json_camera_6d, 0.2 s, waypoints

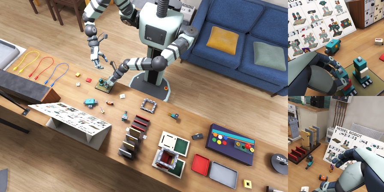R -251 -200 1017, 49 57 66, -38 82 -42, 45, tips 13 10 104, 20 68 105, 5 68 105, -8 34 55. L -283 -100 1239, -52 15 84, 44 -80 41, 16, tips 17 -24 104, 21 -53 105, 3 -51 104, -8 -36 47. Base. Camera 1154, 6 -45 -89
{"right": {"position": [-0.251, -0.200, 1.017], "rotation": [0.787, 0.044, -0.616, -0.378, 0.823, -0.424], "gripper": 0.045, "thumb": [0.013, 0.010, 0.104], "index": [0.020, 0.068, 0.105], "middle": [0.005, 0.068, 0.105], "ring": [-0.008, 0.034, 0.055]}, "left": {"position": [-0.283, -0.100, 1.239], "rotation": [-0.737, -0.580, -0.348, 0.438, -0.801, 0.408], "gripper": 0.016, "thumb": [0.017, -0.024, 0.104], "index": [0.021, -0.053, 0.105], "middle": [0.003, -0.051, 0.104], "ring": [-0.008, -0.036, 0.047]}, "base": [0.000, 0.000, 0.000]}

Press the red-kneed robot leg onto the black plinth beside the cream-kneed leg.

{"right": {"position": [-0.253, -0.199, 1.017], "rotation": [0.787, 0.045, -0.616, -0.378, 0.823, -0.423], "gripper": 0.045, "thumb": [0.013, 0.010, 0.104], "index": [0.020, 0.068, 0.105], "middle": [0.005, 0.067, 0.105], "ring": [-0.008, 0.034, 0.055]}, "left": {"position": [-0.283, -0.099, 1.243], "rotation": [-0.746, -0.576, -0.334, 0.442, -0.804, 0.399], "gripper": 0.001, "thumb": [0.017, -0.056, 0.088], "index": [0.018, -0.035, 0.098], "middle": [0.004, -0.036, 0.097], "ring": [-0.008, -0.036, 0.047]}, "base": [0.000, 0.000, 0.000]}
